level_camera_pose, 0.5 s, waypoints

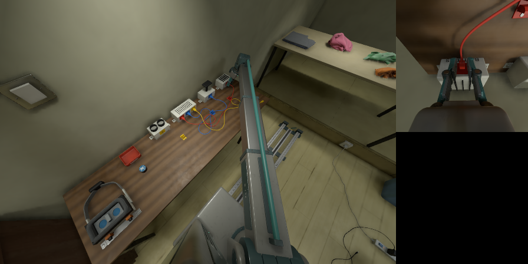R 262 720 920, -18 97 18, -70 0 -71, 22. Base. Camera 768, 0 85 53, 100 0 0
R566680480482597518430500429022 B500500500

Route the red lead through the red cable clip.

R566671476482597515437500422022
